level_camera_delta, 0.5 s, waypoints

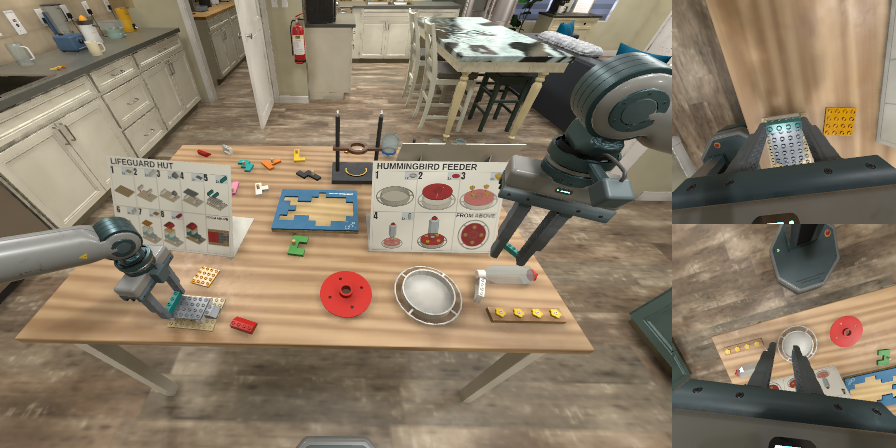R 301 361 291, 0 100 0, -91 0 42, 30. L -445 657 360, -1 100 0, 10 0 100, 63. Base. Head 0 45. Camera 709, 0 71 71, 100 0 0

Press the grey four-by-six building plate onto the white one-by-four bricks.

R499501501 L500504500500500500490 B500500500
